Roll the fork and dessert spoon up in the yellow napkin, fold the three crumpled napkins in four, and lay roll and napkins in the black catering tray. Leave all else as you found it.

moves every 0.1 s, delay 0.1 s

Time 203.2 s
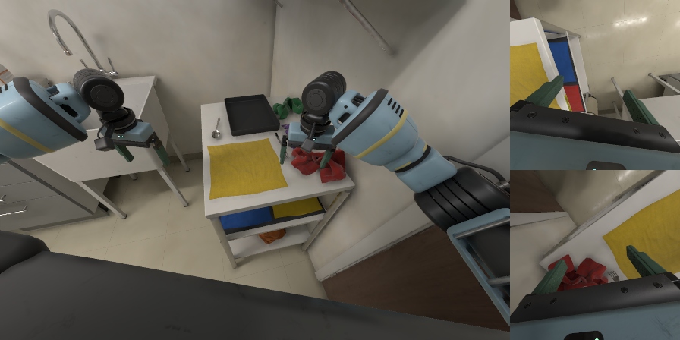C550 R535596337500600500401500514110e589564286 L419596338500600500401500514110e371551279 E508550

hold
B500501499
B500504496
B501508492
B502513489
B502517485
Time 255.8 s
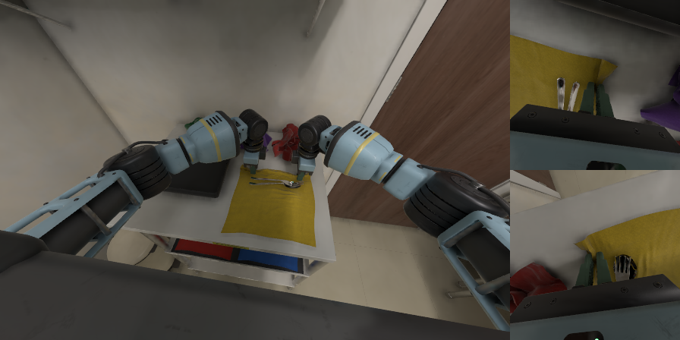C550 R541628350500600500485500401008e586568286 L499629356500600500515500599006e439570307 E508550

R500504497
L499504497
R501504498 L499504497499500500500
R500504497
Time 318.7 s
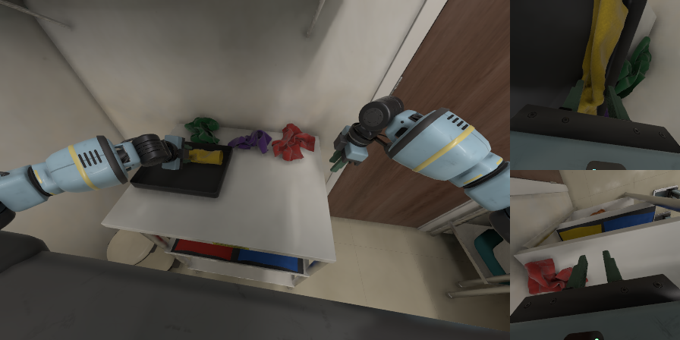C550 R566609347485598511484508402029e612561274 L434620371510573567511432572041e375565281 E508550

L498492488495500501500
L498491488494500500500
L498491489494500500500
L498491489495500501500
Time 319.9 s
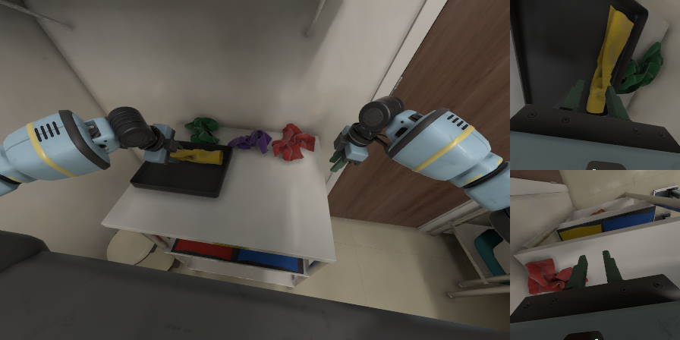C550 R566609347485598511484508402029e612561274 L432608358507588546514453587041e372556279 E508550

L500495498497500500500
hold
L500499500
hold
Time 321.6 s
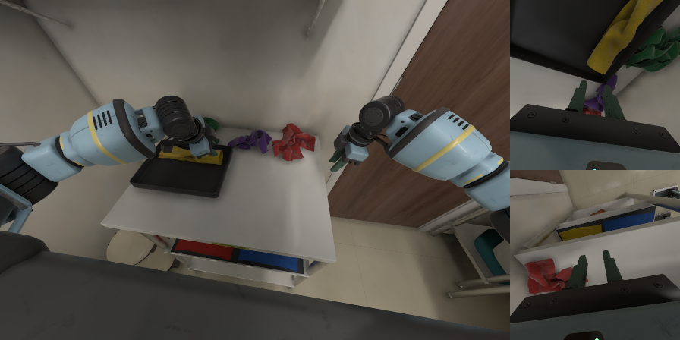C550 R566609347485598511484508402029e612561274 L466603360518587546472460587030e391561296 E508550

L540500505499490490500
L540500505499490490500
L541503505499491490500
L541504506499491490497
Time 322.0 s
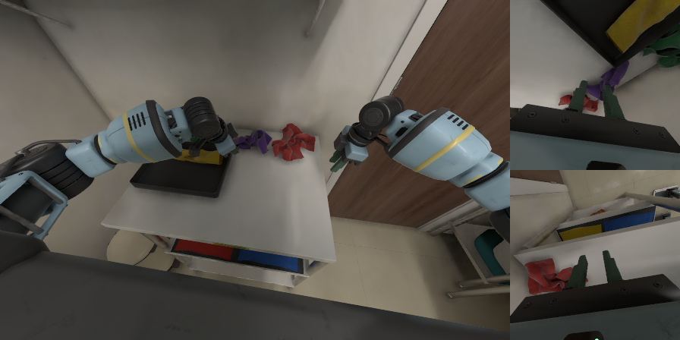C550 R566609347485598511484508402029e612561274 L484603362523585548454467582030e403565301 E508550

L540505505499491491500
L540505505499491491500
L540506506499491490500
L540508506498491490500e532508503
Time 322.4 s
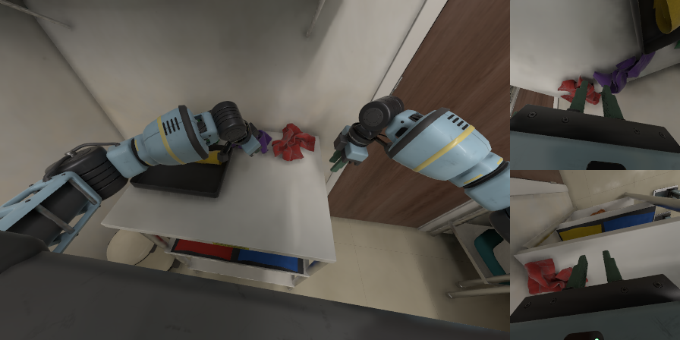C550 R566609347485598511484508402029e612561274 L502605365528582549438476575027e417570305 E508550

L539508507498491490500e533506502
L538507508499491490497
L537509507499491491500
L536511508499492492500
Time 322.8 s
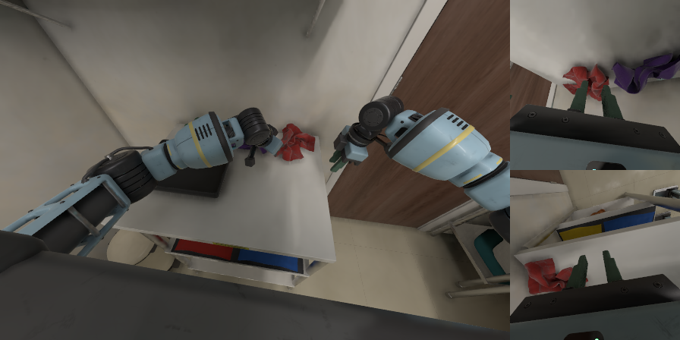C550 R566609347485598511484508402029e612561274 L519608368534579552426489566024e432573306 E508550

L535513509500494494500
L533515510500496495500
L529516509500497496500
L524515509501497497500
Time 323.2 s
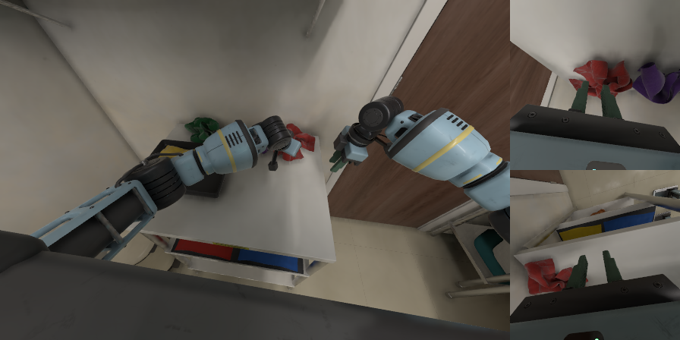C550 R566609347485598511484508402029e612561274 L535614372536576554419497558024e448576304 E508550

L518513507501498498500
L512509505
L506504503
hold
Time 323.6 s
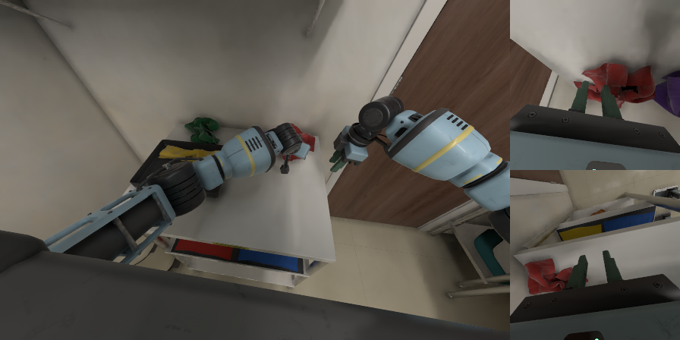C550 R566609347485598511484508402029e612561274 L543620375537575555417500556024e459576301 E508550

hold
hold
L501501501500499500497
L503501502
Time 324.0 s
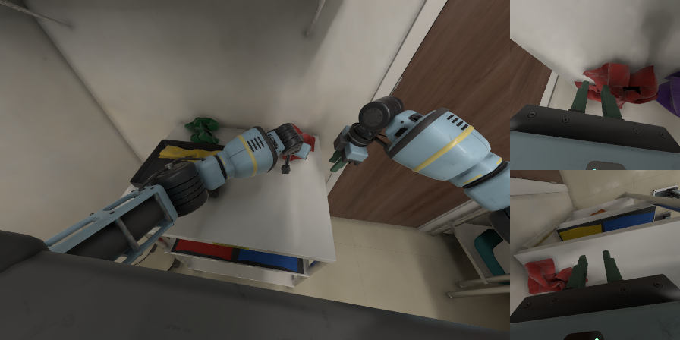C550 R566609347485598511484508402029e612561274 L543620376537575555417499556024e460576301 E508550

L505501503500500499500
L506502504
L506504504
L505505504
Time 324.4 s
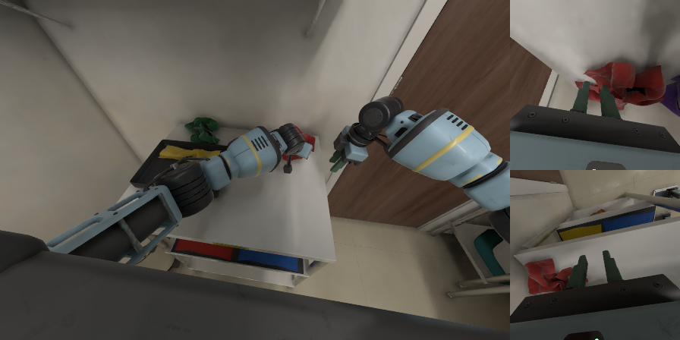C550 R566609347485598511484508402029e612561274 L545621377537574555417500555021e463575300 E508550

L503506503
L501506502
L500507501
L500507500
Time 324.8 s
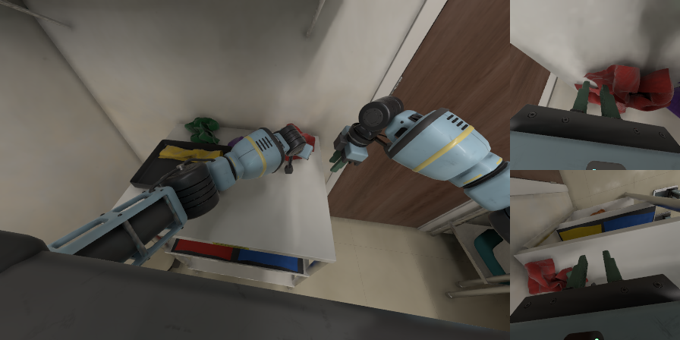C550 R566609347485598511484508402029e612561274 L547623378537574556417500555021e467574299 E508550

L500506500
L499504500
L499502500
hold
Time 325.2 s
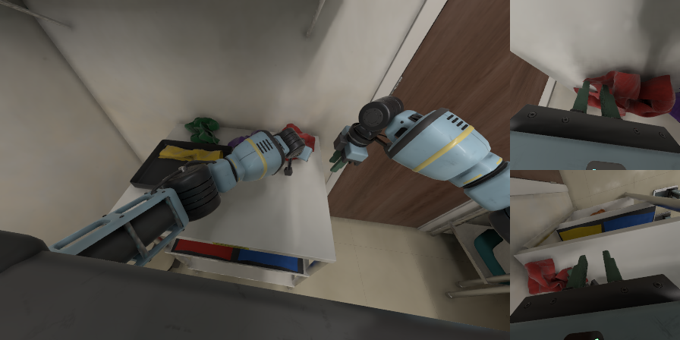C550 R566609347485598511484508402029e612561274 L547626378537574555417500556021e468575299 E508550

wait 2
L500501500
L500502500
L500503500
L500504500
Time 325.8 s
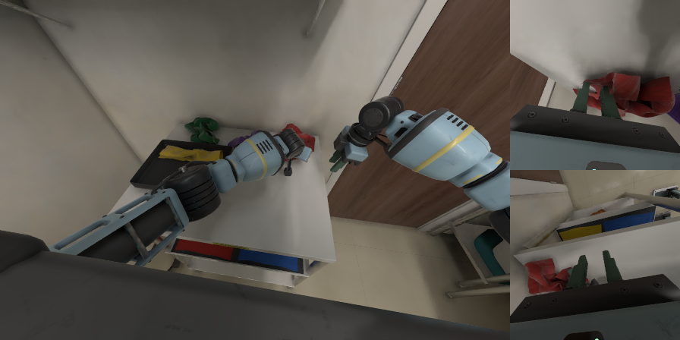C550 R566609347485598511484508402029e612561274 L547627378537574555417500555021e468575298 E508550

L500504500
L500503500
L500504500500499500497
L500504500500499500490
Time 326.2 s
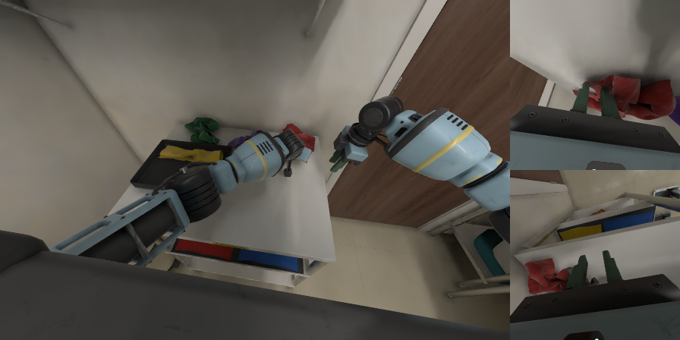C550 R566609347485598511484508402029e612561274 L547627379537574556417500555021e468576298 E508550

L500504500500500500490
L499504501499500501509
L499504501499500501500
L499504500
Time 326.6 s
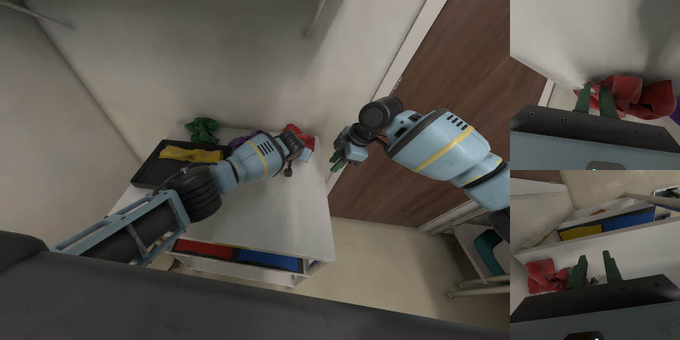C550 R566609347485598511484508402029e612561274 L547627379537574556417500555020e469576298 E508550

hold
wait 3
L499504500499500501494
hold
hold
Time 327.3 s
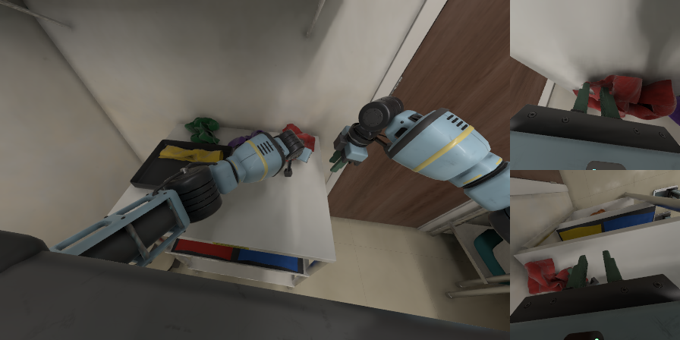C550 R566609347485598511484508402029e612561274 L547627379537574556417500555019e469576298 E508550

hold
L499504500500500500497
hold
hold
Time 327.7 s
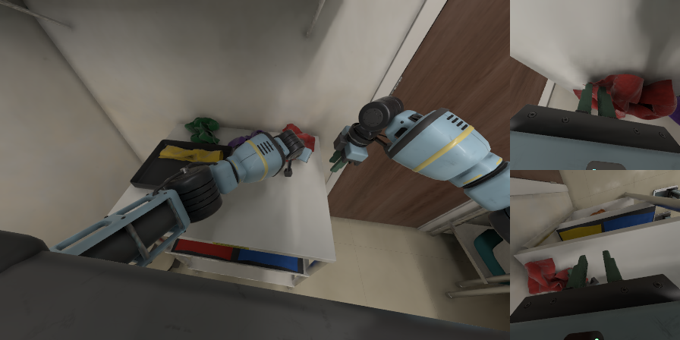C550 R566609347485598511484508402029e612561274 L547627379538574556417500555011e469576298 E508550

hold
L499504500499499501497
hold
hold
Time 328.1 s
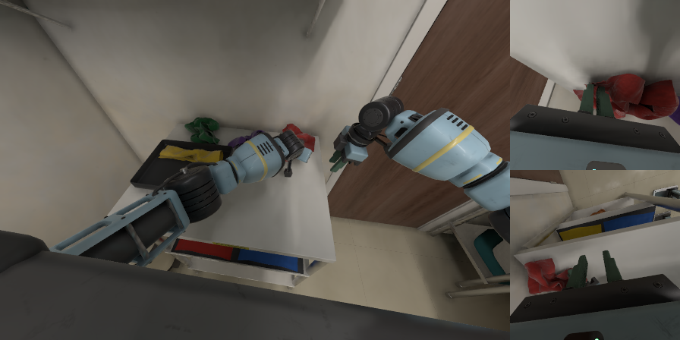C550 R566609347485598511484508402029e612561274 L547627379538574556417501555007e469576298 E508550

hold
L499503500499500501497
hold
L499504500500500500507
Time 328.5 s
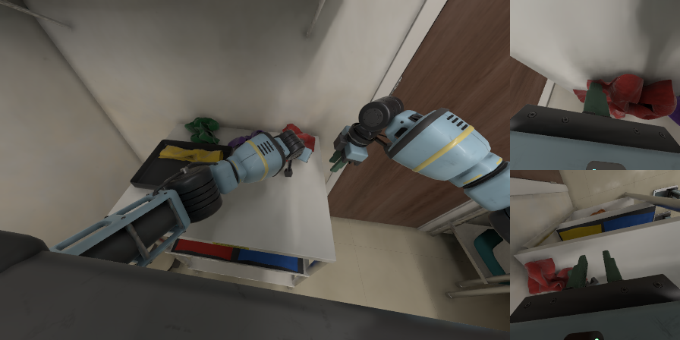C550 R566609347485598511484508402029e612561274 L547627379537574556416500555000e469576298 E508550

hold
hold
L499504500499500501500
L499504500499500501495
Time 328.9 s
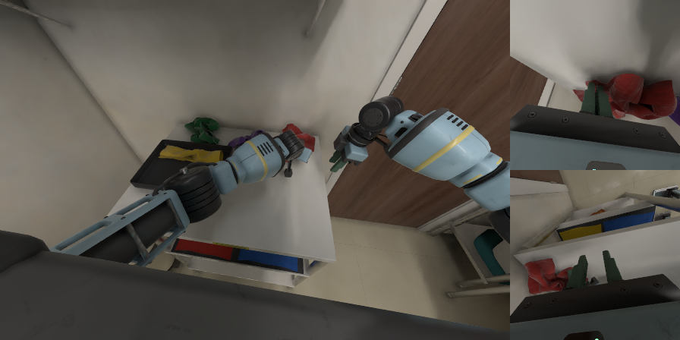C550 R566609347485598511484508402029e612561274 L547627379538573556417501555004e468576298 E508550

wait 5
L499503500
hold
hold
hold
L499501500
L499500500499500501510
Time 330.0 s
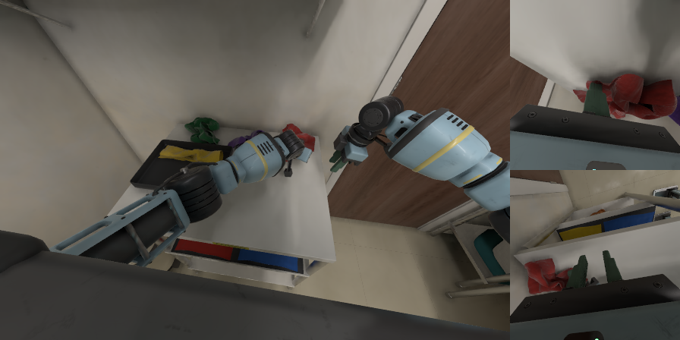C550 R566609347485598511484508402029e612561274 L547627379537574556417500555000e469576298 E508550

L499498500499500501507
L499495499500500500507
L500492499
L499492500500500500517
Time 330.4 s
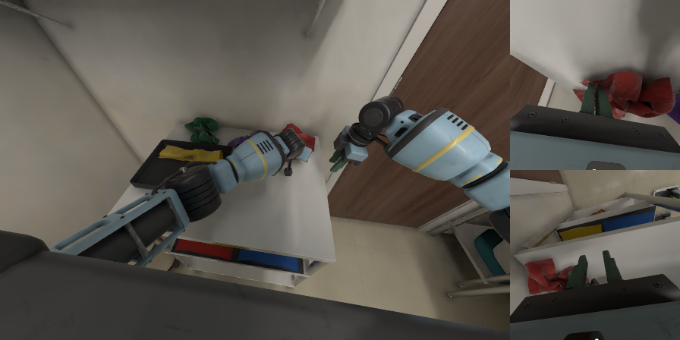C550 R566609347485598511484508402029e612561274 L547626378537574556417500555007e468575298 E508550

L500491500
L501492499500500501517
L501493499
L501494499500500500508
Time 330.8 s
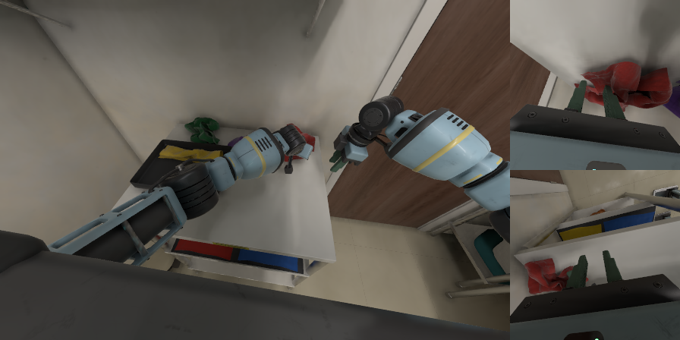C550 R566609347485598511484508402029e612561274 L546623378537575556417500555038e467575299 E508550

L501496500
L501497500
hold
hold
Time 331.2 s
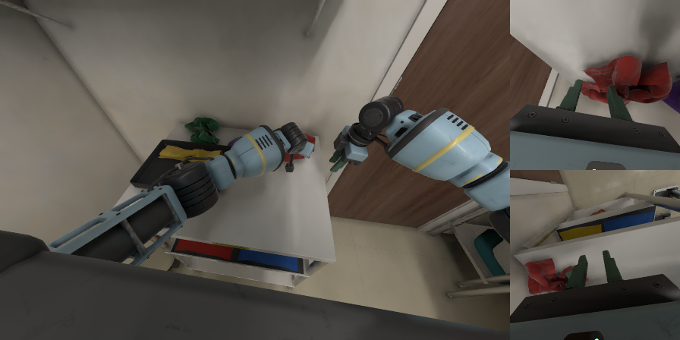C550 R566609347485598511484508402029e612561274 L547621378537575556417500555046e467574300 E508550

hold
L501501500
L502502500
L503504499500501500500
L504506499
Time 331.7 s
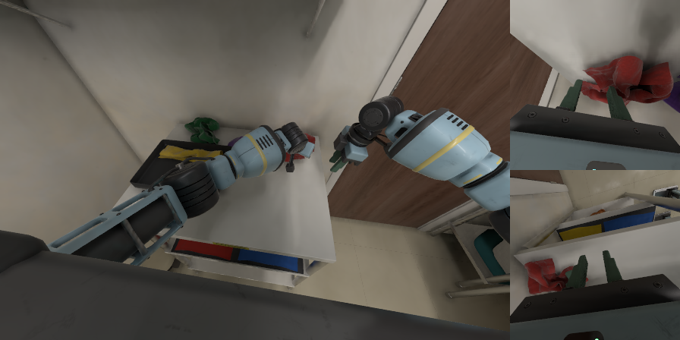C550 R566609347485598511484508402029e612561274 L547621378537575556417500555046e467574299 E508550

L503507500
L501507500
L500508501
L500508501
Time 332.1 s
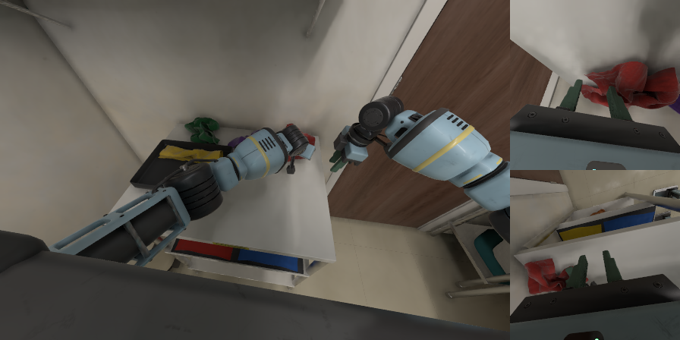C550 R566609347485598511484508402029e612561274 L548624378537575555417500556046e469574298 E508550

L500506500
L499504500
hold
hold
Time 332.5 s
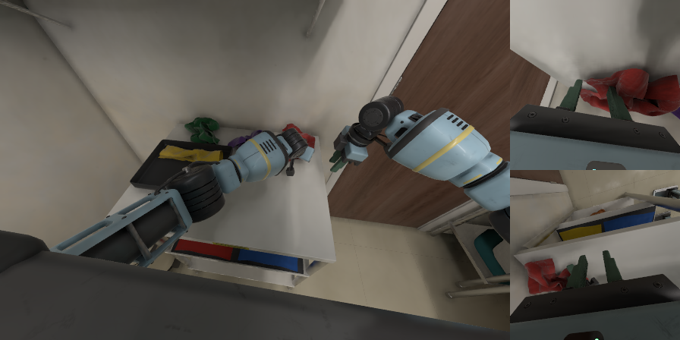C550 R566609347485598511484508402029e612561274 L548626378537575555417500556046e470575298 E508550

hold
L500501500
L500502500
L500503500
L500503500
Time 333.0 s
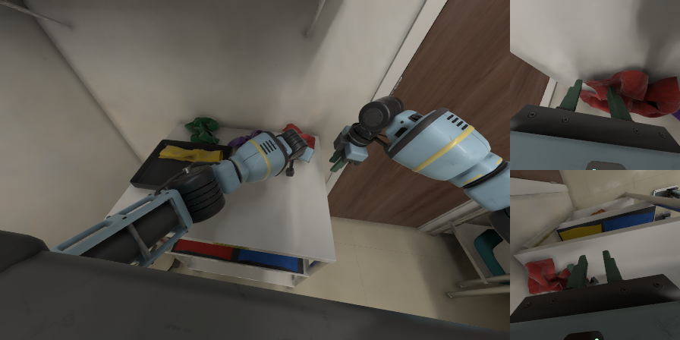C550 R566609347485598511484508402029e612561274 L548627378537575555417500556046e470575298 E508550

L500502500
L500502500
L500503500
hold
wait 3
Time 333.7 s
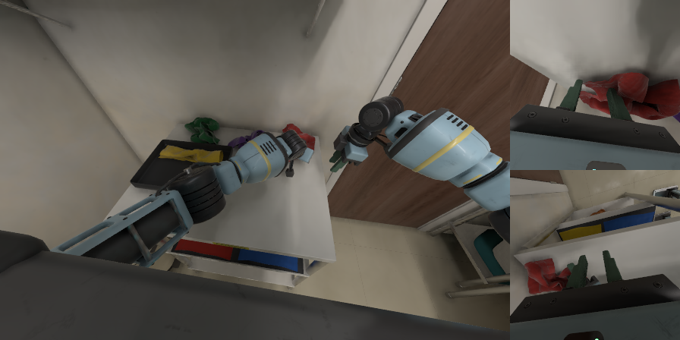C550 R566609347485598511484508402029e612561274 L548627378537574556417500556046e471575297 E508550

hold
L499503500499500500491
hold
L498503501500500500493
hold
L497503502500500501495
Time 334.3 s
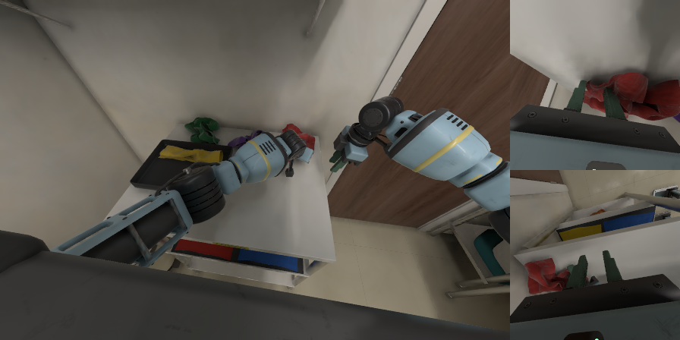C550 R566609347485598511484508402029e612561274 L548627378538574555417501556032e470575297 E508550

hold
L497503502499499501494
hold
L497503501500500500494
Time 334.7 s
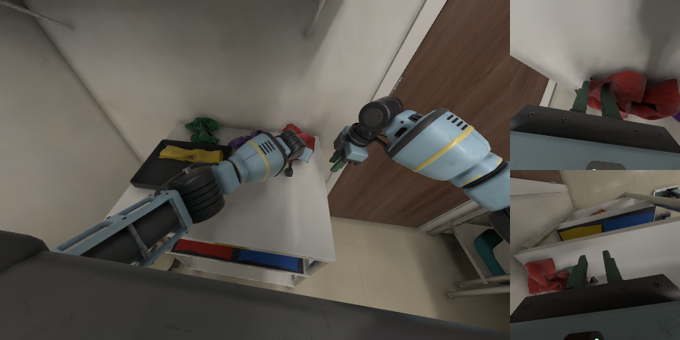C550 R566609347485598511484508402029e612561274 L548627379538574555417500556021e470575298 E508550

L497503501
L496503502500500501495
hold
L497504501499499501496
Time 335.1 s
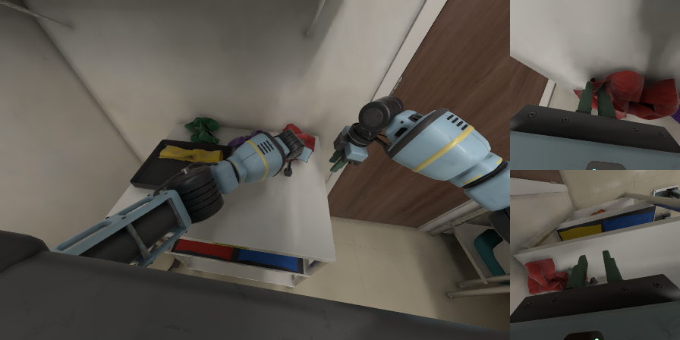C550 R566609347485598511484508402029e612561274 L547627379538574556417500556011e470575298 E508550

L497504501
L497504502499500500495
L497503502
L497504501
